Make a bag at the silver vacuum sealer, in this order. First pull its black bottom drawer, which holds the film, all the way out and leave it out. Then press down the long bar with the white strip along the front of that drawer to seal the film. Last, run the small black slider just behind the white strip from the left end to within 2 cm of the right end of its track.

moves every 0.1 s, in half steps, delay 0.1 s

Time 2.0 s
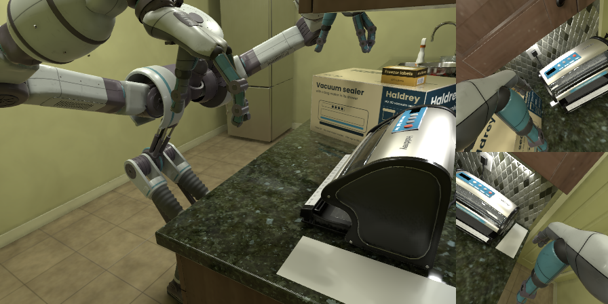C522 R487532384500600500582500443119t521486652i530630654m506630655e365520431 L586522501499600501418499557119t521514652i530370654m506370654e592510620

hold
Rt509505502i500504498m500501500
Rt546532501i502518492m500511498
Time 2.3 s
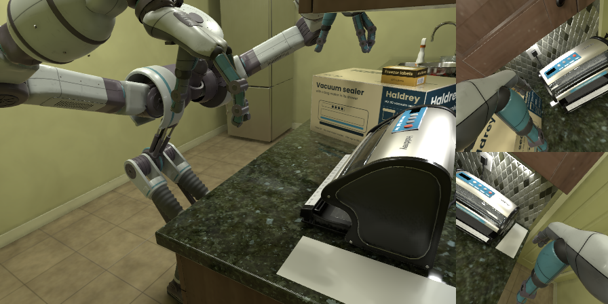C522 R487532384500600500582500443119t522487652i530630654m506630655e365520431 L586522501499600501418499557119t521514652i530370654m506370654e592510620

Rt571569484i504529484m500528494
Rt562599459i506535476m500542485
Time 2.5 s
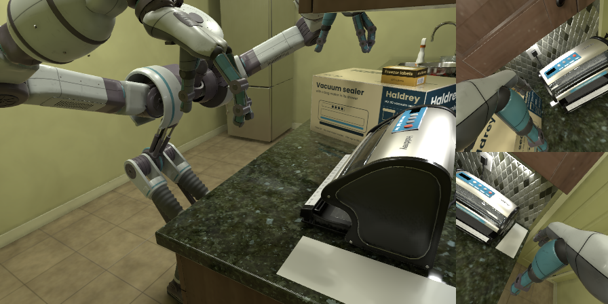C522 R487532384500600500582500443115t552504655i531641649m506637654e365520431 L586522501499600501418499557119t521514652i530370654m506370654e592510620

Rt513605442i506531473m501544475
Rt479576455i504520481m501524483
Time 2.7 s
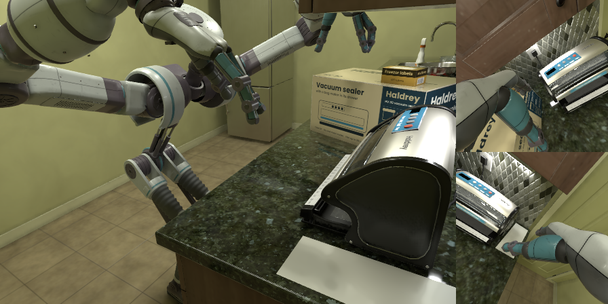C522 R487532384500600500582500443074t602570626i535661636m506668644e365520431 L586522501499600501418499557119t521514652i530370654m506370654e592510620

Ri502510489m501512489
Rt489511493i501505494m500506494
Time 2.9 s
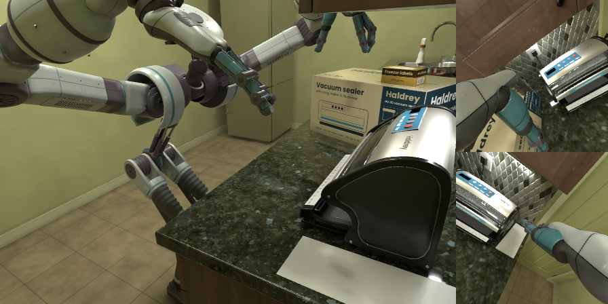C522 R487532384500600500582500443038t584620595i537673625m506684631e365520431 L586522501499600501418499557119t521514652i530370654m506370654e592510620

Rt493504500i500504495
R501500512
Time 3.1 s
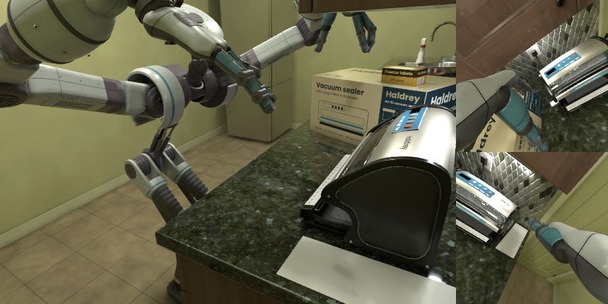C522 R487532384500600500582500443035t577626593i537674624m506688627e365520431 L586522501499600501418499557119t521514652i530370654m506370654e592510620

R503500532t496502500i500504495
R507502563502500502500t499501499i501504495
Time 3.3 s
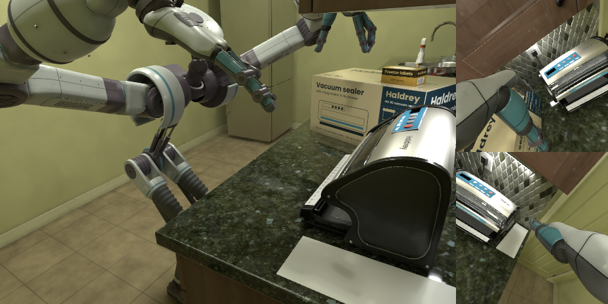C522 R487532385500600500582500443034t573627593i537674624m506689626e365520431 L586522501499600501418499557119t521514652i530370654m506370654e592510620

R511506588
R517514604502500504500i501503496
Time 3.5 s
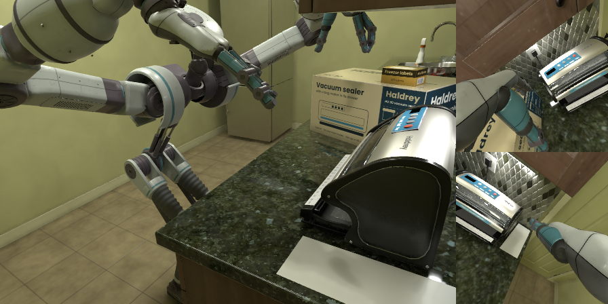C522 R488533392500600501582500443034t572628592i537676622m506689626e364521432 L586522501499600501418499557119t522514652i530370654m506370654e592510620

R523520611504500504500
R529530612
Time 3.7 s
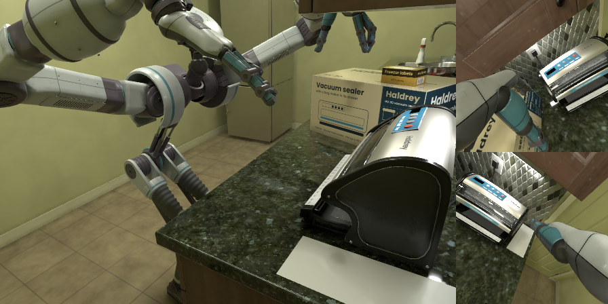C522 R490534403499600500582501443034t572628592i538676622m506689626e363520432 L586522501499600501418499557119t521514652i530370654m506370654e592510620

R531538608504500504500i500503496
R533546604504500504500
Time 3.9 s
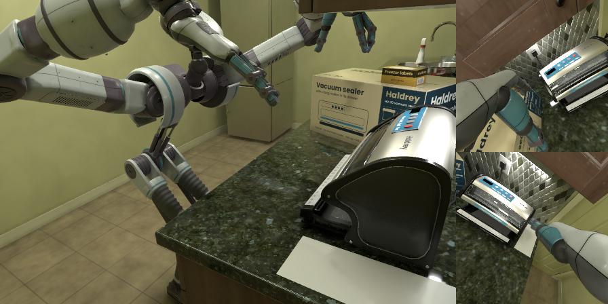C522 R493537414498600501582503443034t572628592i538676622m506689626e363517433 L586522501499600501418499557119t521514652i530370654m506370654e592510620

R538552600506500505500
R544560595506500503500i500502497
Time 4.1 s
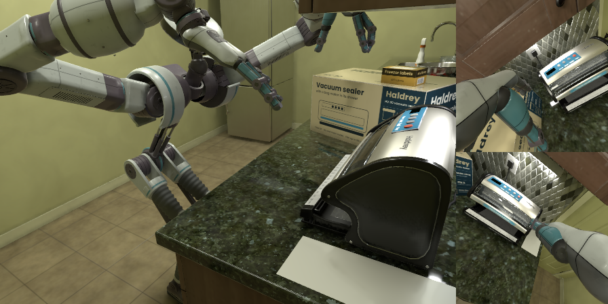C522 R497543427495600502582505443034t572628592i537676622m506689626e366511435 L586522501499600501418499557119t521514652i530370654m506370654e592510620

R547568587506500503500i500503496
R550574578504500502500
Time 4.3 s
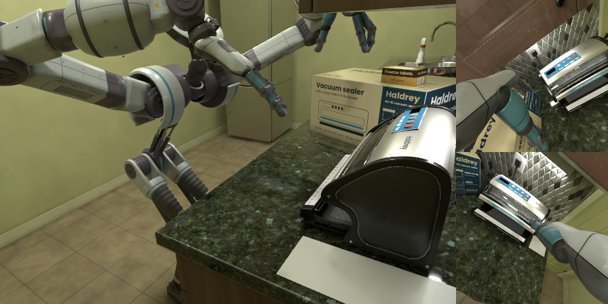C522 R501548433494600503582507443034t572628592i537675623m506689626e368508435 L586521501499600501418499557119t521514652i530370654m506370654e592510620

R555580570504500502500
R560586559504500502500
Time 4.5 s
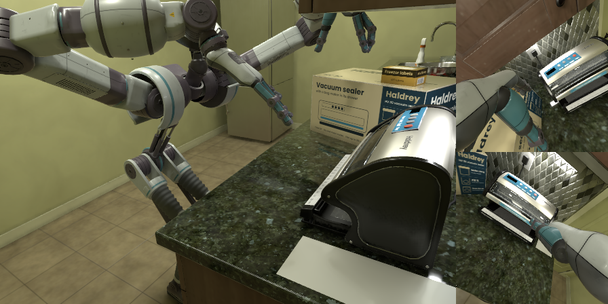C522 R506555441493600504582508443034t572628592i537676622m506689626e373502436 L586522501499600501418499557119t521514652i530370654m506370654e592510620

R563592547
R561590529504500500500i500502498
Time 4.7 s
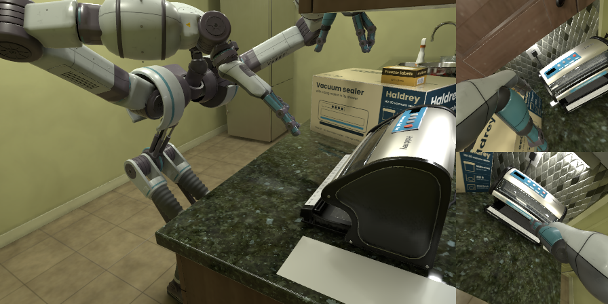C522 R512564447491599504581510443034t572628592i537676622m506689626e380495437 L586521501499600501418499557119t521514652i530370654m506370654e592510620

R557582510504500500500
R547564495i501502497
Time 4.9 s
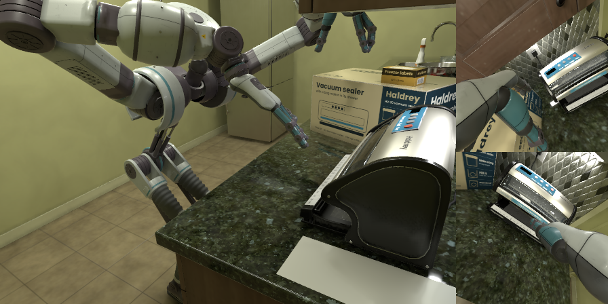C522 R518572449490599505581511443035t572628592i537677621m506689626e390490436 L586522501499600501418499557119t521514652i530370654m506370654e592510620

R533546489i501502497
R519524490502500498500i500501499
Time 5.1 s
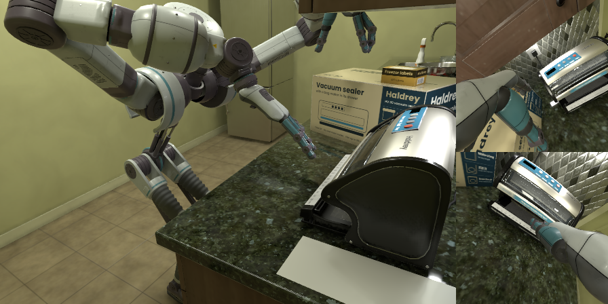C522 R523579448490599506581512443035t572628592i538678619m506689626e399489435 L586522501499600501418499557119t521514652i530370654m506370654e592510620

Ri500499500
hold
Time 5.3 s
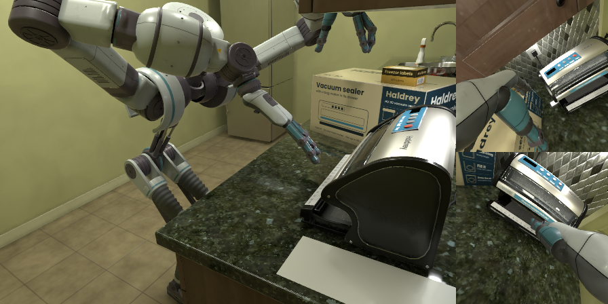C522 R524581448490599507581513443036t572628592i538679618m506689626e400489434 L586522501499600501418499557119t521514652i530370654m506370654e592510620

R500500500
hold
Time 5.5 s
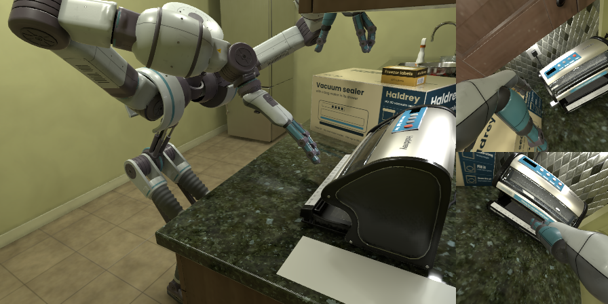C522 R524580448490599507581512443035t572628592i538677619m506689626e400489434 L586522501499600501418499557119t521514652i530370654m506370654e592510620

R502504496
R513516489
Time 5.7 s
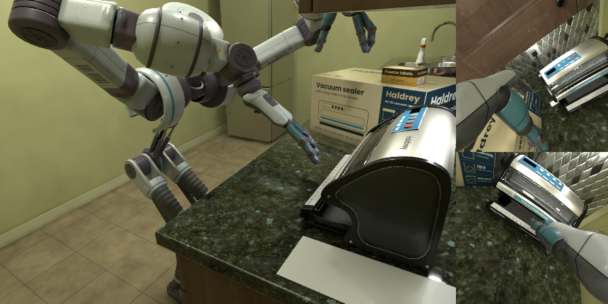C522 R524581448490599507581512443035t572628592i538677619m506689626e401489434 L586522501499600501418499557119t521514652i530370654m506370654e592510620

R524532480
R539550470
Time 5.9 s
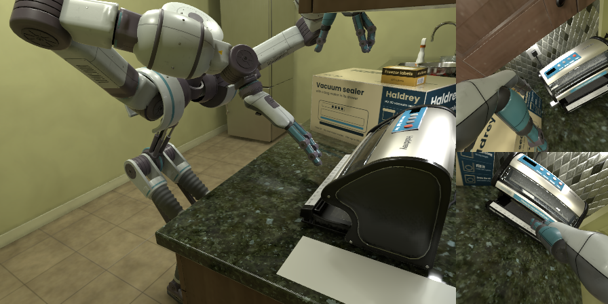C522 R525582447490599507581512443035t572628592i538677619m506689626e402489434 L586521501499600500418499557119t522514652i530370654m506370654e592510620

R548562463
R550568463
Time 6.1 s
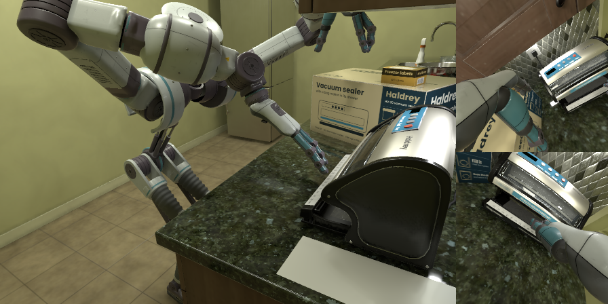C522 R530588443490599507581513443035t572628592i538677619m506689626e406490432 L586521501499600501418499557119t521514652i530370654m506370654e592510620

R548566467
R541556472
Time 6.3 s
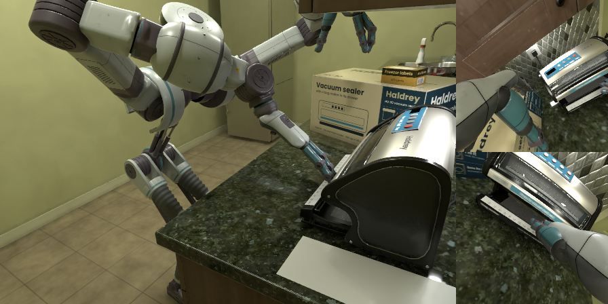C522 R535594440489599507581513443035t572628592i538677619m506689626e413491430 L586522501499600501418499557119t521514652i530370654m506370654e592510620

R535546477
R526534483
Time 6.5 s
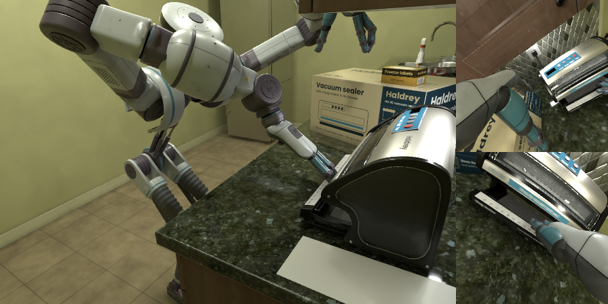C522 R539600437489599507581513443035t572628592i538677619m506689626e420492429 L586522501499600501418499557119t521514652i530370654m506370654e592510620

R515522490
R498510502
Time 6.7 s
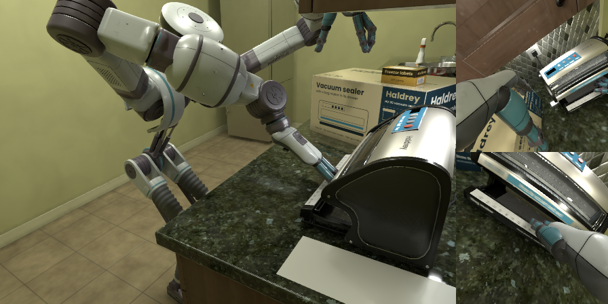C522 R541603435489599507581513443035t572628592i538677619m506689626e423494428 L586522501499600501418499557119t521514652i530370654m506370654e592510620

R479500512502500502500
R461488524505500509500
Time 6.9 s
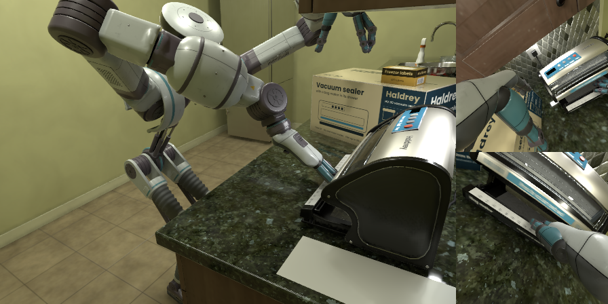C522 R541604435490599507581513443035t572628592i538677619m506689626e424494428 L586522501499600501418499557119t521514652i530370654m506370654e592510620

R452476531510500515500i500501500
R446472539514500522500i500500501
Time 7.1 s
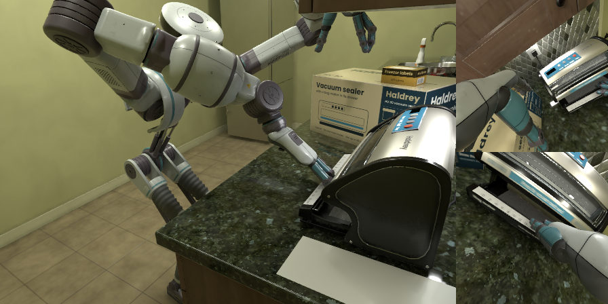C522 R536602438486599509581516443036t572628592i538679617m506690625e422494428 L586522501499600501418499557119t522514652i530370654m506370654e592510620

R443472540516500524500i500499502
R442476540514500520500i499497504
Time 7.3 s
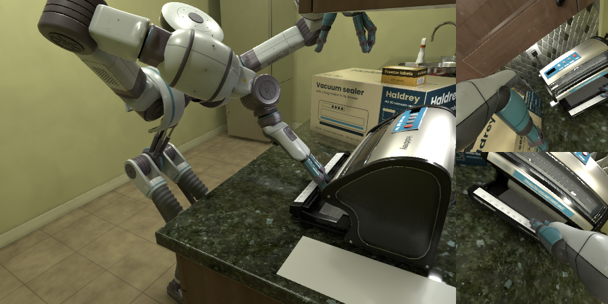C522 R529599443477596515579527445037t572628592i538680616m506690625e417492429 L586522501499600501418499557119t521514652i530370654m506370654e592510620

R444482538510500515500
R446492537507500511500
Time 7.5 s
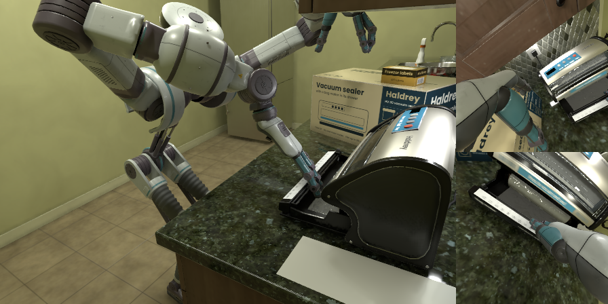C522 R525597446474595519578532446037t572628592i538680617m506690625e415492430 L586522501499600501418499557119t521514652i530370654m506370654e592510620

R452498533i500496505
R465500523i500495505
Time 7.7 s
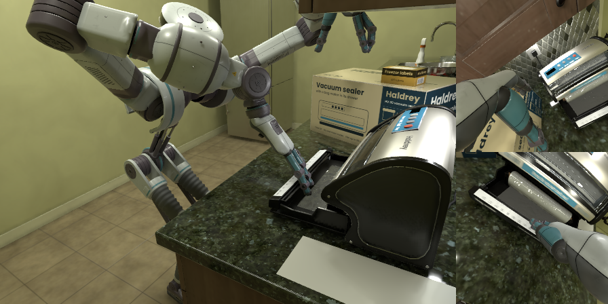C522 R520596450471594520577535446036t572628592i538680617m506690625e412492430 L586522501499600501418499557119t521514652i530370654m506370654e592510620

R478500514i500495505
R489502507i500496505
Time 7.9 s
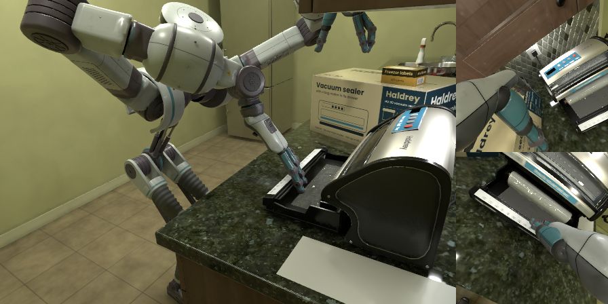C522 R517596452472594520577535446037t572628592i538680616m506690625e409492430 L586522501499600500418499557119t521514652i530370654m506370654e592510620

Ri499494507
hold
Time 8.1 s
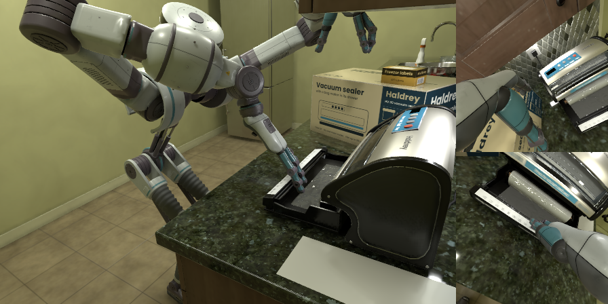C522 R517596452471594520577535446038t572628592i538681615m506691623e408492431 L586522501499600501418499557119t521514652i530370654m506370654e592510620

Ri499492509m500497504
R494504503i500492510
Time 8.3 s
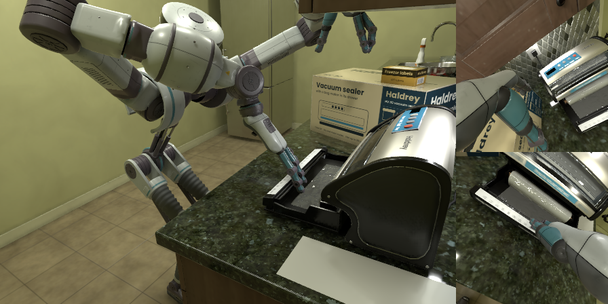C522 R516596452471594520577535446038t572628592i538681615m506692623e408492431 L586522501499600501418499557119t521514652i530370654m506370654e592510620

R498496500
R507484495i499490511m500496505
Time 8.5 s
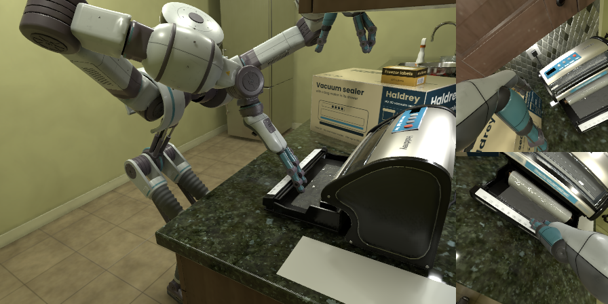C522 R517596452471594520577535446038t572628592i538681615m506692623e408492431 L586522501499600501418499557119t521514652i530370654m506370654e592510620

R510468501i499491510
R506454515i499492509m500498502
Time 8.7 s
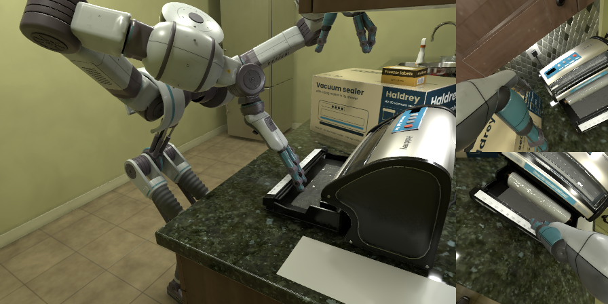C522 R517594451471594520576535446034t572628592i538676620m506689627e408491431 L586522501499600501418499557119t521514652i530370654m506370654e592510620

R500450538i500494506m500501499
R498460562i500501499m500502498
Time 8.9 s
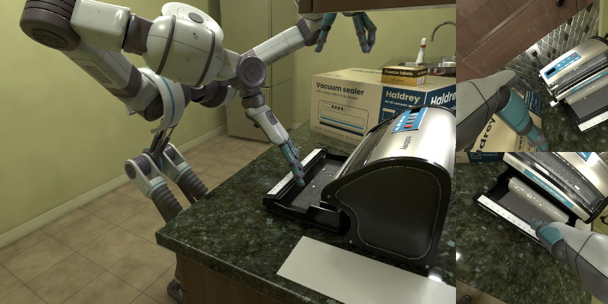C522 R517588455471593521576536446031t572628592i537671627m506688628e408489433 L586522501499600501418499557119t521514652i530370654m506370654e592510620

R500478576i501505494m500502498
R502498577i501506493
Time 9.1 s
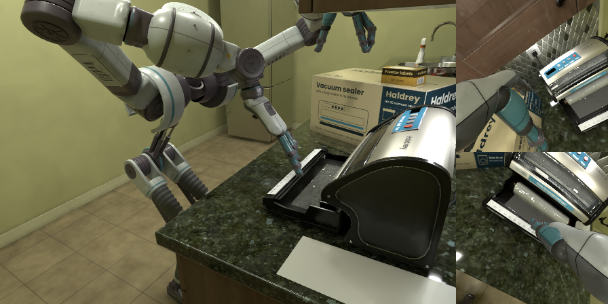C522 R517586460471593520577536446032t572628592i537672625m506689626e408487434 L586521501499600501418499557119t521514652i530370654m506370654e592510620

R500514556e527484509
R497522528i500502498e516500498
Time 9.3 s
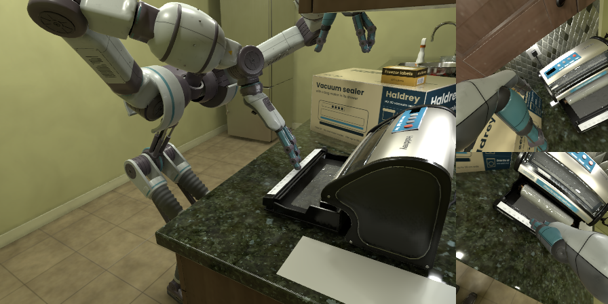C522 R518586468471593520577536446035t572628592i538676621m506690626e411483437 L586522501499600501418499557119t521514652i530370654m506370654e592510620

R495526508
R494526503
